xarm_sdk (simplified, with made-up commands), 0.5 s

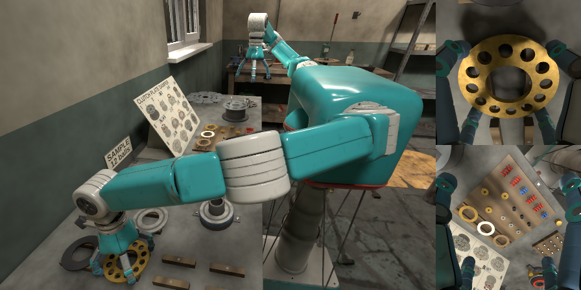R 280 -292 1152, 0 0 -100, 0 100 0, 126, tips 0 -72 123, 71 0 123, 0 71 123, -71 0 123. L 568 450 874, -1 0 -100, 62 -78 0, 98, tips 0 57 124, 56 0 123, 0 -55 123, -55 0 124. Camera 318 713 1366, 11 -85 -51, -99 -13 1
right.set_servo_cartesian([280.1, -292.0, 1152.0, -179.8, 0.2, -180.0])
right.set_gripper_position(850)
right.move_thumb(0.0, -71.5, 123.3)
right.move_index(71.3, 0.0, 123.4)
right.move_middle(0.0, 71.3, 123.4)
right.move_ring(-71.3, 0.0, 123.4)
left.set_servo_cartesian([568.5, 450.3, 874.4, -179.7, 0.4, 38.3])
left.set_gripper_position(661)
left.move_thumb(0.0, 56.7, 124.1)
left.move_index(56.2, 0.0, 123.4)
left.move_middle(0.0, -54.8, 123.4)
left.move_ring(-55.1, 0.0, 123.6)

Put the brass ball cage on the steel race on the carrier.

right.set_servo_cartesian([280.0, -292.0, 1151.8, -179.8, 0.2, -180.0])
right.move_index(71.4, 0.0, 123.3)
right.move_middle(0.0, 71.4, 123.3)
right.move_ring(-71.4, 0.0, 123.3)
left.set_servo_cartesian([543.5, 426.6, 908.2, -179.7, 0.4, 38.3])
left.set_gripper_position(560)
left.move_thumb(0.0, 43.0, 124.1)
left.move_index(29.2, 0.0, 121.6)
left.move_middle(0.0, -29.1, 121.4)
left.move_ring(-29.2, 0.0, 121.7)
